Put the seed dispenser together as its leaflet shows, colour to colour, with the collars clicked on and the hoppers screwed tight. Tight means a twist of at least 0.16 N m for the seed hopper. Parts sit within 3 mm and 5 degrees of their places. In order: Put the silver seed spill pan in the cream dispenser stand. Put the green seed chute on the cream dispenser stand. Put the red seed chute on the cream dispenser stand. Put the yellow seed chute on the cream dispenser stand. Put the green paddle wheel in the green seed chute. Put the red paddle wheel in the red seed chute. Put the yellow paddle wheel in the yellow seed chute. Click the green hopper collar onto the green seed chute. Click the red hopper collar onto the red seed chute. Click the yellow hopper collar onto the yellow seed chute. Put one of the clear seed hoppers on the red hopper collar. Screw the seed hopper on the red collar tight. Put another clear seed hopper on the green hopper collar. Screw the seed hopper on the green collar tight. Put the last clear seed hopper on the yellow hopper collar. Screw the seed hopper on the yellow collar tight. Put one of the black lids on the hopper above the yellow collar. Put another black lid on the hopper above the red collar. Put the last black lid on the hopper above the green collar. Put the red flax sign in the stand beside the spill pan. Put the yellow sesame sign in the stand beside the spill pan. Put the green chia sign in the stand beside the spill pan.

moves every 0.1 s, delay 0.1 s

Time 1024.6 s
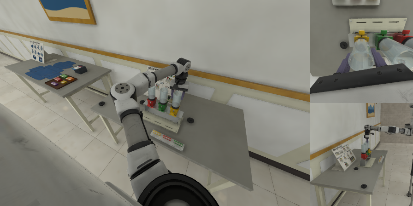C544 R538619385500600499406501534057e470565325 E527544

R500500500500552500500
R500500500500552500500
R500500500500552500500
R500500500500552500500
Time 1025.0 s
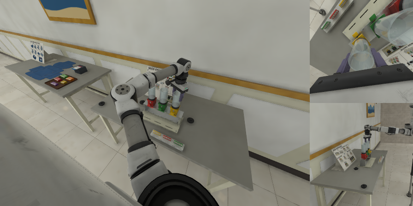C544 R539619385500600499453501589057e470566325 E527544

R500500500500553500500
R500500500500553500500
R500500500500553500500
R500500500500552500500
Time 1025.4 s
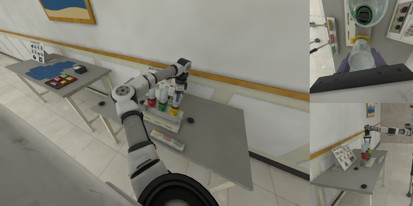C544 R539619384500600500526500597057e470568325 E527544

R500500500500552500500
R500500499500552500500
R500500499500553500500
R499500500500553500500
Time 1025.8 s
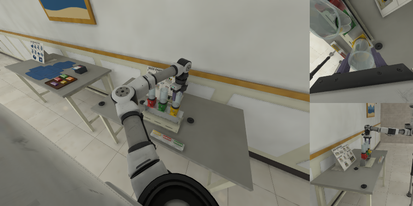C544 R539619384499600500584500554057e470569325 E527544

R499500500500553500500
R499500500500552500500e500506501
R500500500500551500500
R500500500500545500500
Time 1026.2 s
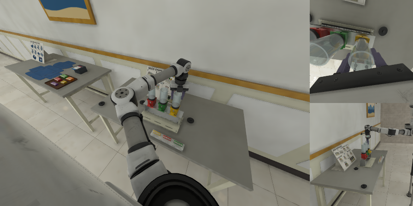C544 R538619384500600501598500482057e470571325 E527544

R500500500500537501500
R500500500500522500500
hold
R500500500500501500500
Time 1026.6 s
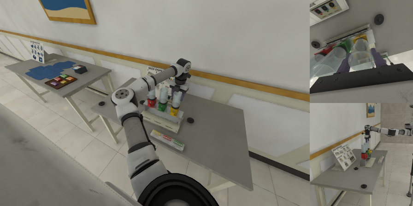C544 R538619384500600500582500442057e470572325 E527544

hold
R500500500500500500510
R500499500500500500509
hold
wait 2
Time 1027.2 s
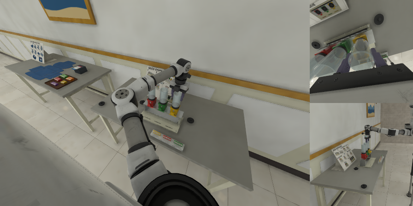C544 R538619384500600501582500442057e470572325 E527544

hold
hold
hold
R500500500500496500500
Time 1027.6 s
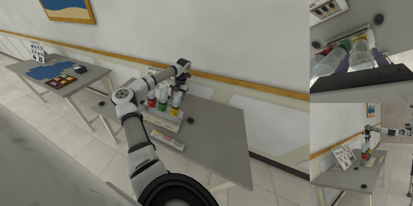C544 R538619384500600501582500442066e470572325 E527544

R500500500500478500500
R500500500500458500500
R500500500500446500500
R500500500500444500500
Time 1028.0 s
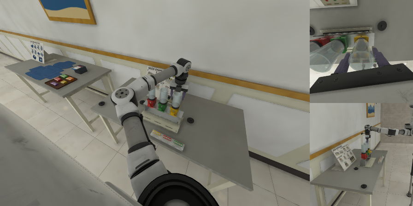C544 R538619384500600501598500478066e470571325 E527544

R500500500500444500500
R501500500500444500500
R501500500500444500500
R500500500500444500500e500501500
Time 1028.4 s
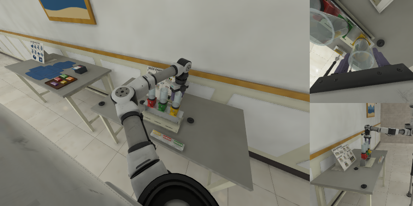C544 R539619384500600500584500554066e470570325 E527544

R500500500500444500500
R500500500500444500500
R500500501500444500500
R500500501500444500500
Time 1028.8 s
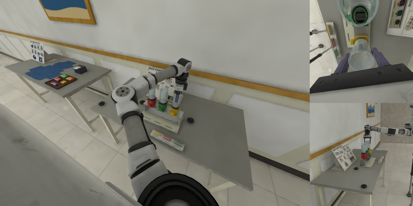C544 R539619384499600500520500598066e470569325 E527544

R500500500500444500500
R500500500500444500500
R499500500500443500500
R499500501500443500500
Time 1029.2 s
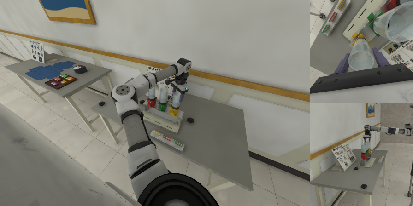C544 R539619385500600499444500583066e471567325 E527544

R500500500500444500500
R500500500501446500500
R500500500501452500500
R499500500500461500482
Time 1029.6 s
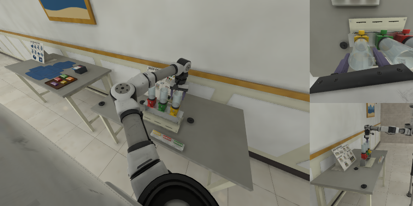C544 R538619385500600500402500519066e470565325 E527544

R500499500500477500500
R500500500500491500500
hold
hold
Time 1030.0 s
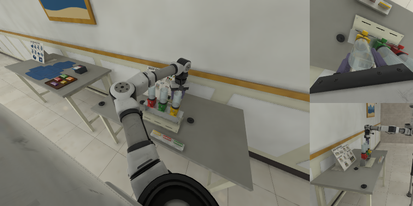C544 R538619385500600500400500491057e470564324 E527544

hold
R500501500500504500500
R500501500500520500500
R500501500500539500500
R500501500500549500500
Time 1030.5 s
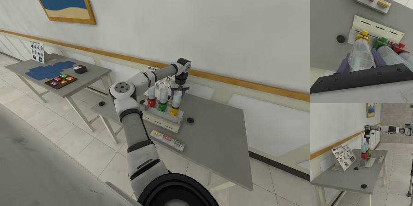C544 R538619385500600500400500502057e470564324 E527544

R500501500499552500500
R500501500499552500500
R500501500500552500500
R500501499500552500500
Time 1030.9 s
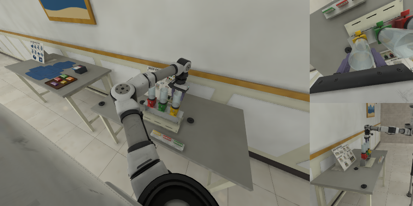C544 R539619385500600500426500567057e470566325 E527544

R500501500500552500500
R500501500500551501500
R500501500500551501500
R499501500500552500500e501507502
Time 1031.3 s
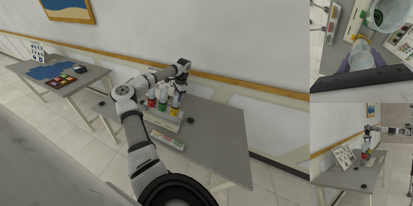C544 R539619384500600500489500599057e470568325 E527544

R499501500500552500500
R499501500500551501500
R500501500500551501500
R499501500500552501500
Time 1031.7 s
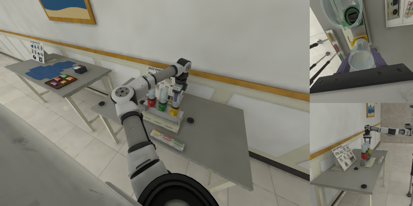C544 R539619384500600500558500581057e470570325 E527544

R499501500500552500500
R499501501500551500500
R500501501500549501500
R500501501501540501500
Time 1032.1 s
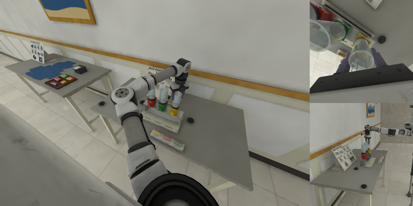C544 R538619384500600500598500521057e470571325 E527544

R500501500501529500500
R499501500501523500500
R500501501501520500500
R500501501500513500500
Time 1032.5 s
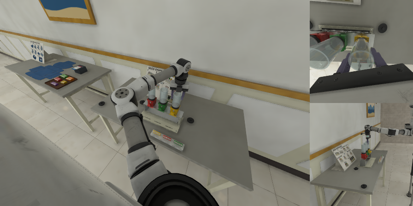C544 R538619384500600500597500475057e470571325 E527544

hold
hold
hold
R500501501501501501515
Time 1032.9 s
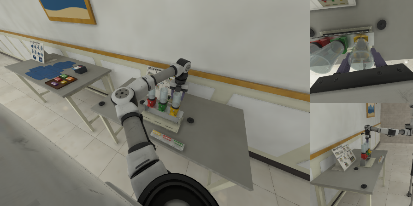C544 R538619384500600500594500465057e470571325 E527544

hold
hold
hold
R500500500
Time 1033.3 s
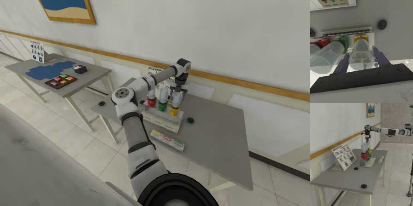C544 R538620384500600501594500465072e470571325 E527544

hold
R500495499
R500487500
R500474500
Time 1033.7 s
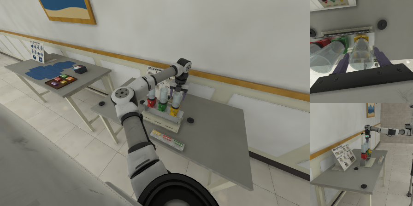C544 R538618384499600501593501464072e470571325 E527544

R500461500
R503453498500500500464
R508450495e510470498
R519464489500494500500e513470498
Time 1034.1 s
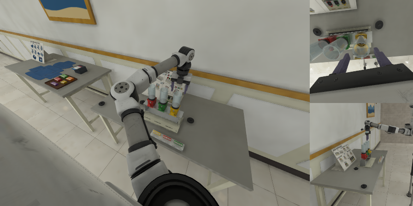C544 R539602384500600501593501464072e472564325 E527544

R534488483500483500500e517482502
R544515483499474500500e522496507
R544531488499470500500e523507510
R539540494500469500500
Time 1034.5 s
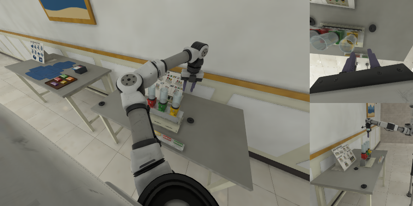C544 R553600378499600500599501490036e478556326 E527544

R533546499500469500500
R528550503500469499500
R523553506500469499500
R519553507501469500500
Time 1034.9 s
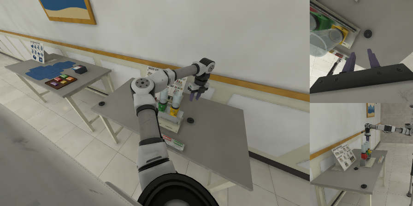C544 R566619378499600500594501533036e488563330 E527544

R516554506500470500500
R514555505500470500500
R511557505500469499500
R509557504501471500500
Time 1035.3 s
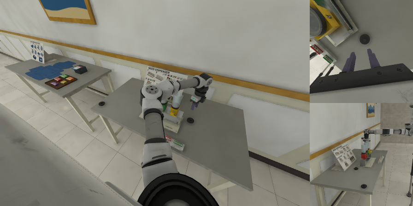C544 R573642380499600499572501570036e495573333 E527544

R507556503501475500500
R506549502501483500500
R503538501500492499500
R501523501
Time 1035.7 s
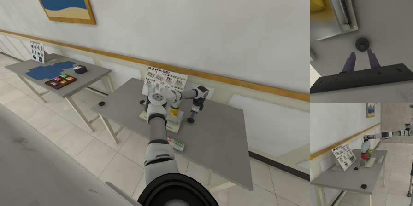C544 R575663381499600500547501588036e500585334 E527544

R500510500501500500500
hold
R500500500500500500500
hold
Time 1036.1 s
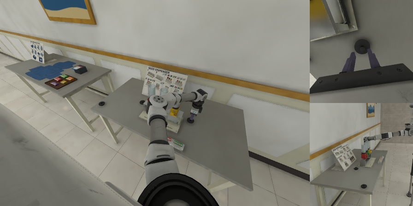C544 R575668381500600500546500589036e501588334 E527544

hold
R501509501
R501519502
R501523501
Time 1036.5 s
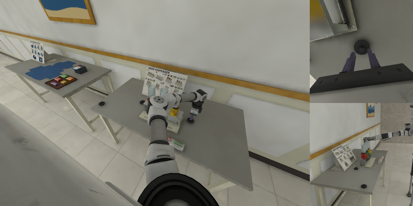C544 R576670382500600500546500589036e502589334 E527544

R501519501
R500513500
R500508500
hold
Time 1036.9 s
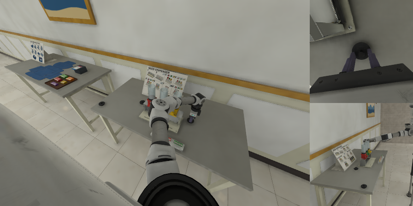C544 R576677382500600500546500589036e504593333 E527544

R500501500
R500500500500500500473
hold
hold
hold
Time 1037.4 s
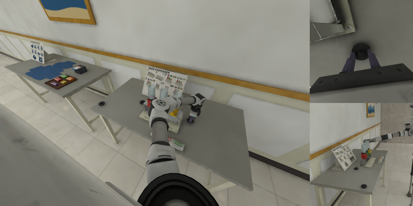C544 R576677382500600500546500589031e504593333 E527544

hold
hold
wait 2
R500489500
R500476500
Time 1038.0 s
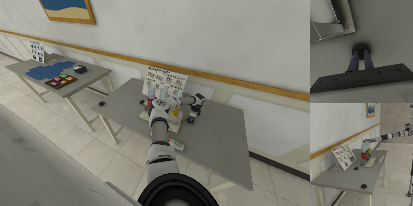C544 R576677382500600500546500589016e504593333 E527544

R501461500
R502452499500502500500
R503446500500505500500
R504445500500508500500
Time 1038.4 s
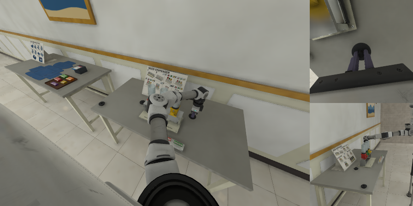C544 R576661382500600500548500588016e502586334 E527544

R503446501500509500500
R501446502500509500500
R497447503499509500500
R493447504499509500500
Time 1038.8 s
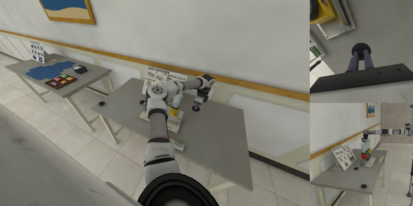C544 R577638382500600500558500581016e501574334 E527544

R489448505500509500500
R485449505500509500500
R479451505500509500500
R474453505500509500500
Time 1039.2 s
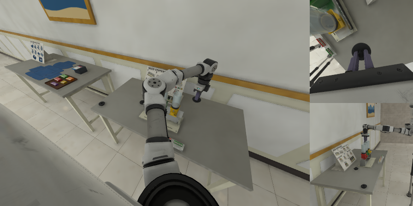C544 R572617384500600500569500573016e498564332 E527544

R468457504500509500500
R464462503500509501500
R458468502500509501500
R454476500500509500500
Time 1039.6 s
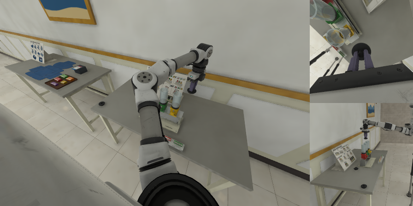C544 R559600386500600500577500563016e490556329 E527544

R451491497499509500500
R454505496499508500500
R470517497
R487520498500502500500
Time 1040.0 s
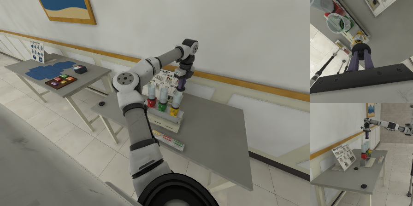C544 R540598385500600500584500554016e476554324 E527544

R498515499
hold
hold
hold
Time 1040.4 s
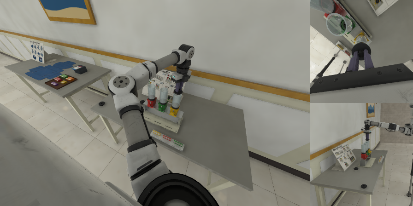C544 R538602384500600500585500553016e472557323 E527544

R500501500
R501504500499502500500
R501505500
R501505500
R500505500
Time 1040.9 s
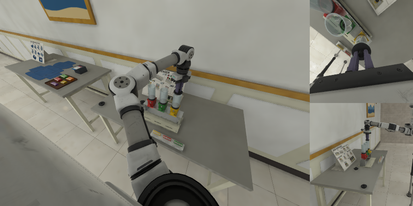C544 R539604384500600499586500551016e472557324 E527544

R500505500
R500505500
R500505500
R500505500
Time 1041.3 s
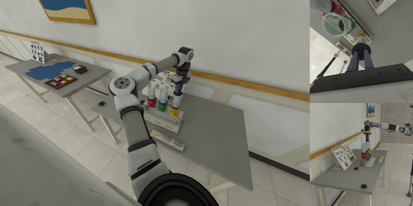C544 R539606384500600499586500551016e472558324 E527544

R500504500
R500503500
hold
hold
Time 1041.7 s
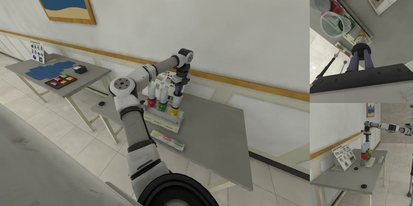C544 R539607384500600499586500551016e472559324 E527544

R500501500500500500514
hold
hold
R500501500
hold
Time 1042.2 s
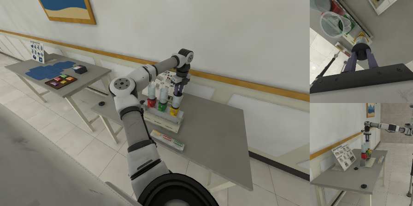C544 R539608384500600499586500551030e472559324 E527544

hold
R500490500
R500472500
R493461498500500500506
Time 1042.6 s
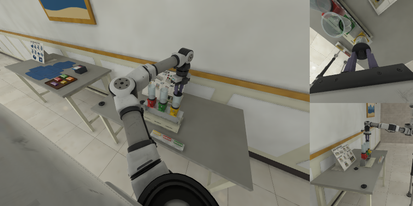C544 R538605384500600499586500551030e472559324 E527544

R481462496
R467476494
R457495493
R452513493
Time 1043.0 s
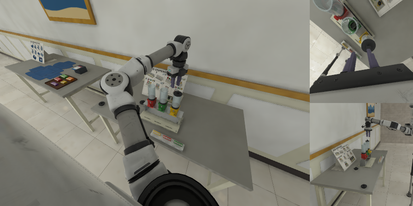C544 R529593382500600500586500551036e468552320 E527544

R452523495
R454527496
R456530497500499500500
R458532498
